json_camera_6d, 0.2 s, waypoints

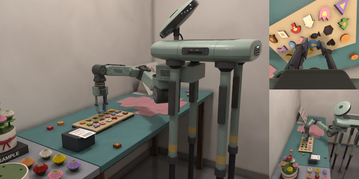R -210 122 1519, 2 98 22, -84 13 -53, 38. Base. Camera 1331, -2 -98 -22
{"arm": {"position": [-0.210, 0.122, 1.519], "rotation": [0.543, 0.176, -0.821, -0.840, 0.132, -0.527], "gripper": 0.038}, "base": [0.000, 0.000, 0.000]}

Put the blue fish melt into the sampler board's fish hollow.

{"arm": {"position": [-0.209, 0.128, 1.510], "rotation": [0.759, 0.125, -0.639, -0.651, 0.181, -0.737], "gripper": 0.034}, "base": [0.000, 0.000, 0.000]}
